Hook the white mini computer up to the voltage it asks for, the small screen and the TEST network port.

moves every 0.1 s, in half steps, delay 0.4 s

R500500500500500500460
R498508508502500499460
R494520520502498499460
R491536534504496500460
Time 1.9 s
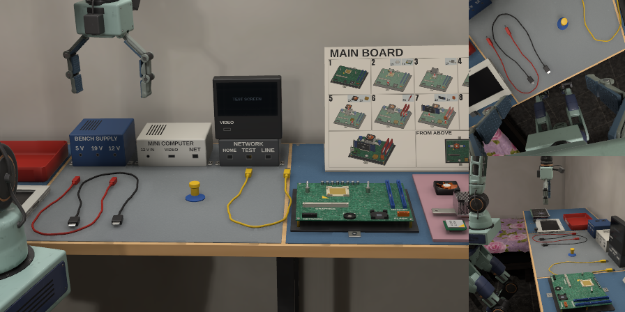C520 R438605618500600501594501467138e403520538

R488550548508496497460
R484560557511494495460
R481566564514492496460
R481570568516490495460
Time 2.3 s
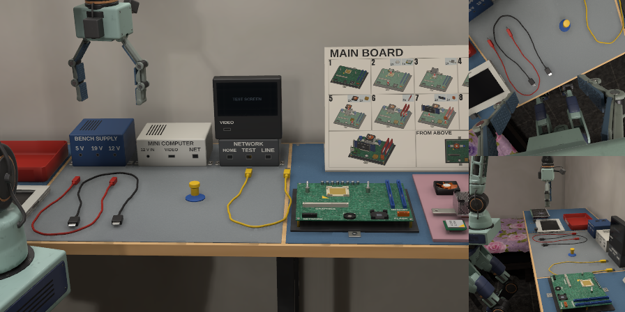C520 R437609622500600502595501468102e403521541

R481572571518490496465
R480572569518490496500
R481570568520490494500
R480572569518490496500
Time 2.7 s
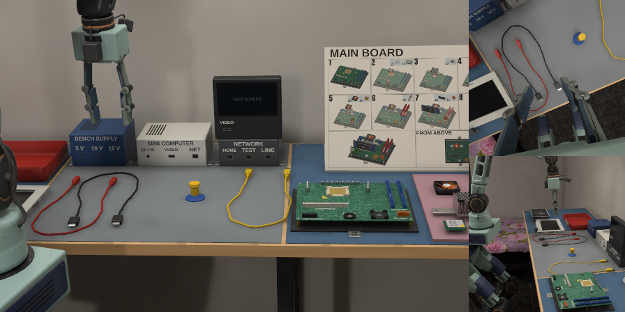C520 R433623636503599511596500474044e404523550

R481570571517492497500
R482564566515492498500
R482556558513494499500
R486544546511496498500
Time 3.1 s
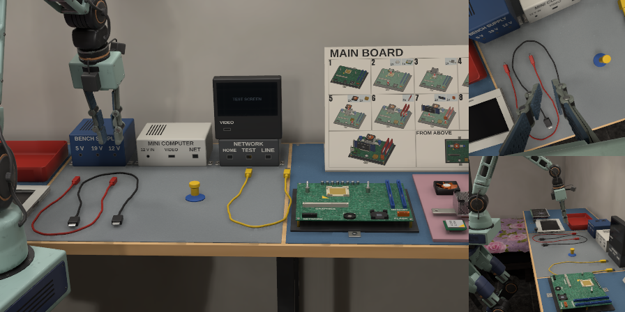C520 R429639650505597524598500481023e404527561

R489536535506496499500
R494520520
R500508507
R501500502
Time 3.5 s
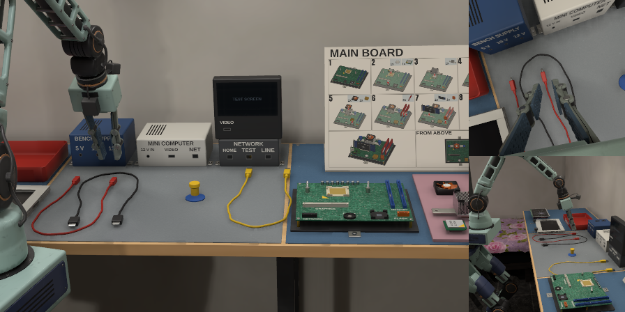C520 R425652664505594533599500485023e405532572

R500500500
hold
R500508500
R500518500
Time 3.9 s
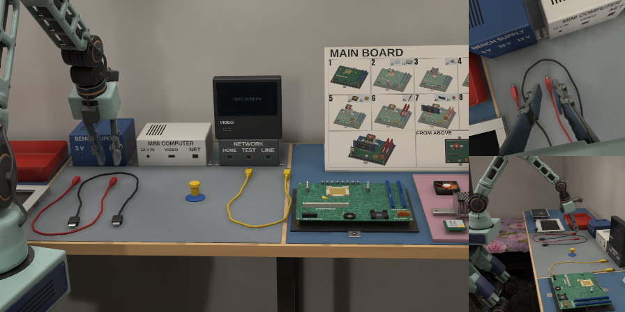C520 R424654666505594533599500486023e405534574

R500532500502502499500
R501538502
R501540502
R500536500
R500528500
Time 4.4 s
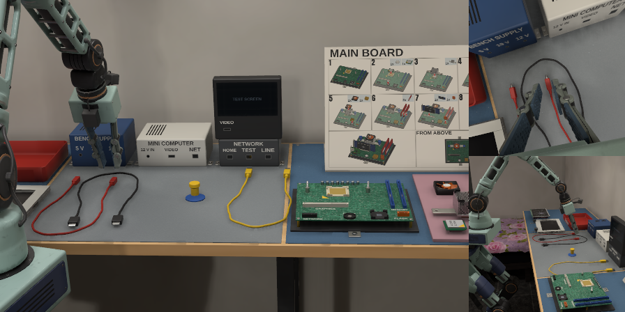C520 R424658666505594534599500485023e405535576

R500522500
R500512500
hold
hold
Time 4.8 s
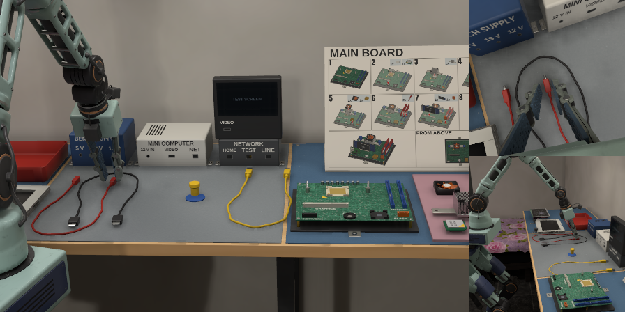C520 R425665666505594534599500485023e406539580

R500502500500500500476
hold
hold
hold
hold
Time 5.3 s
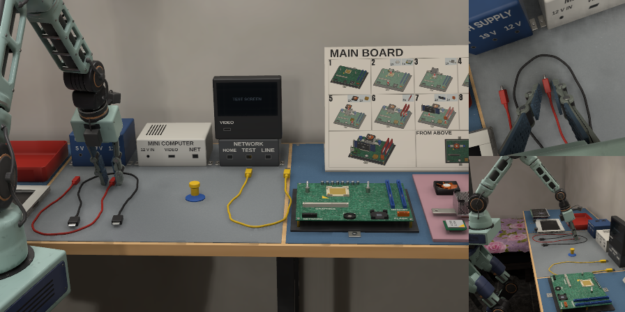C520 R424667666505594534599500485021e407539581

hold
hold
hold
R501486502
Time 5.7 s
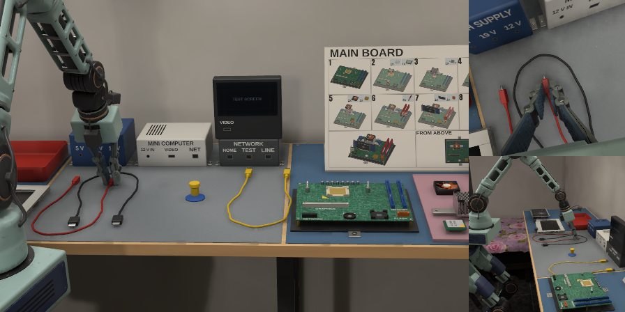C520 R425667666505594534599500485011e407539581

R506470506
R522464517500498500500
R541470528
R558484539500494500500
R564496545500494500500
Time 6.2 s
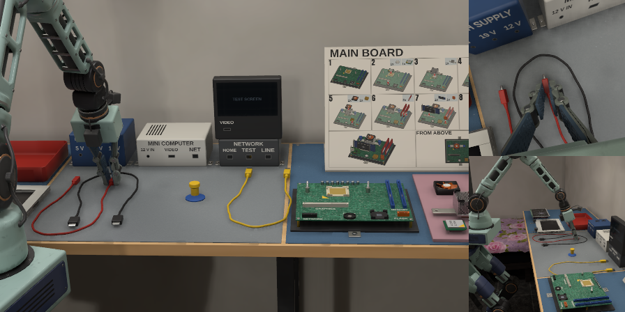C520 R425665666505594534599500485011e406538580

R556506545501494502500
R541510543503496501500
R524506535
R510502527
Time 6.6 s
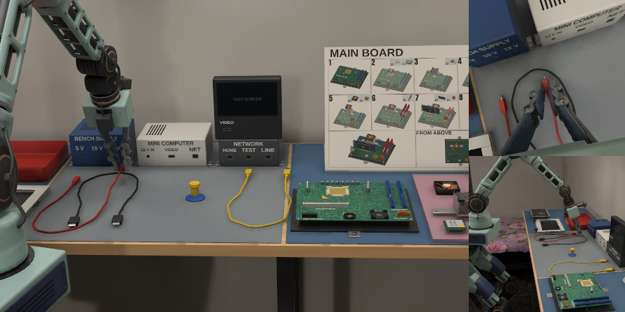C520 R434660673505594534599500488011e413542583

R502500515
hold
hold
hold
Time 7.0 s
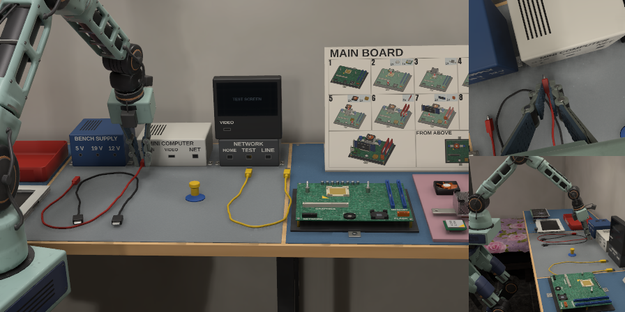C520 R442661681503594535599501490011e418547587

R501498509
R502498515
R503500517
R502500515
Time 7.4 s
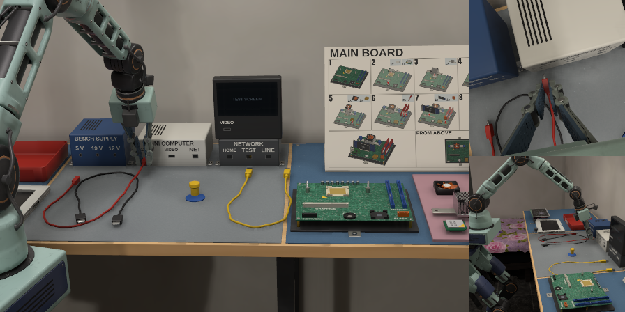C520 R442661682503594535599500490011e418547588

R501500513
R500500514
R501500513
hold
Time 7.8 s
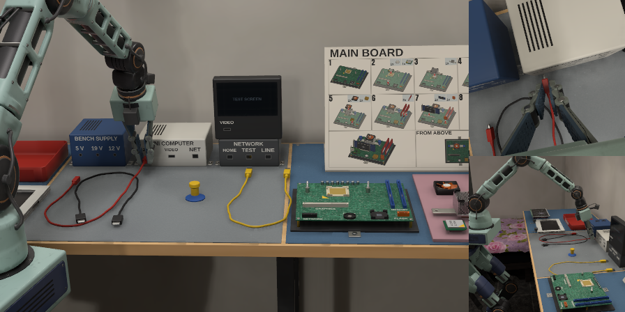C520 R443661685503594535599500490011e418549590

R502498511
hold
hold
R502498518
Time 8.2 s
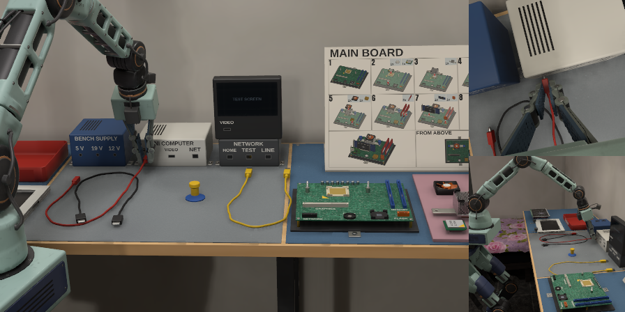C520 R443661686503594534599500490011e418551591

R503498524506500499500
R505498530
R504496533508500497500
R503496531508500497500
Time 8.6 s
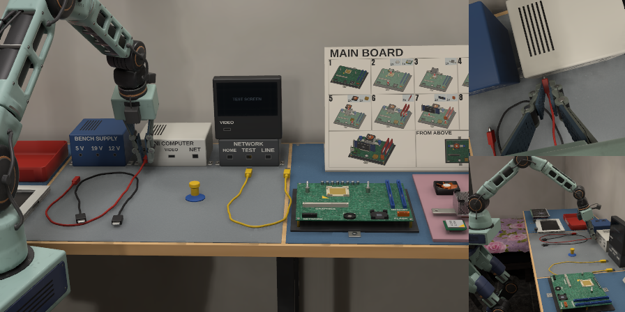C520 R443661687503594533599501490011e418551591

hold
hold
R503496520
R502498511506500499500
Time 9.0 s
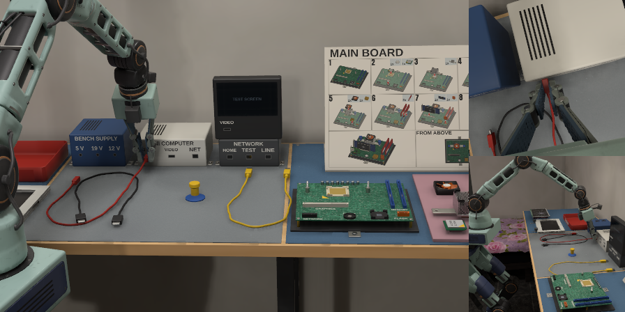C520 R443661688503594534600500490011e418552592

R500498504504500500500
R501498497502500499500
hold
R501498497500500500500
